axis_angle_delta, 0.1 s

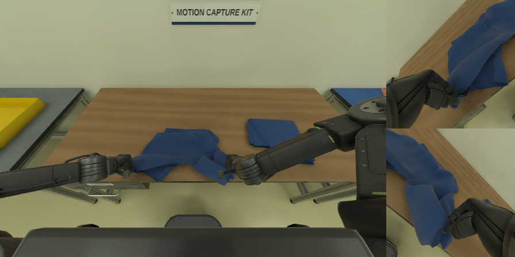R 333 -152 890, -16 -1 -99, 99 -1 -16, 0, tips 14 33 105, 17 45 106, 3 42 106, -10 38 102, -23 40 91. L 334 274 890, -15 0 -99, -99 0 15, 0, tips 13 -34 106, 19 -44 106, 4 -44 106, -10 -38 102, -24 -40 92. Base. Head 0 52. Camera 128 1 1440, 62 0 -78, 0 -100 0

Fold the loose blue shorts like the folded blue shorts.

right position: -0.6 0.1 -0.6; rotation: 0.37 0.93 -0.06 1.2; thumb: 0.3 3.2 -1.8; index: -0.1 -2.0 -0.9; middle: 0.1 -1.1 -0.7; little: 0.0 0.0 0.0
left position: -0.6 0.0 -0.7; rotation: -0.02 1.00 0.04 1.1; gripper: 0.0; thumb: 0.4 -3.6 -2.0; index: -0.3 2.2 -1.0; middle: 0.1 1.0 -0.6; ring: 0.0 -0.1 0.0; little: 0.0 -0.1 0.0
head: -0.1 0.0
